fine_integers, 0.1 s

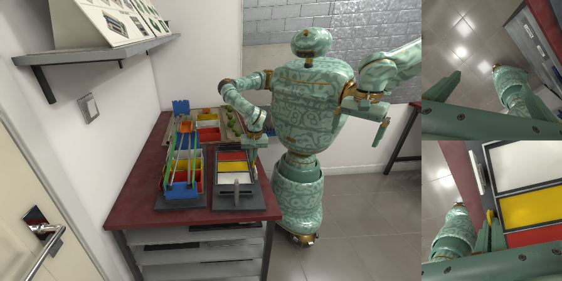R 504 19 54, 0 1 -100, 76 -65 0, 3. L 383 332 249, 1 0 -100, 0 -100 0, 110. Base. Camera 1091 498 592, -52 -70 -50, -78 62 -6
50399,1924,5375,-28510,-13096,-104,269,38342,33199,24926,31402,8,138,11000,0,0,0

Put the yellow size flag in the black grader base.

50511,1842,5365,-28570,-13115,-10,0,38371,33142,24944,31400,7,138,11000,-5,11,7
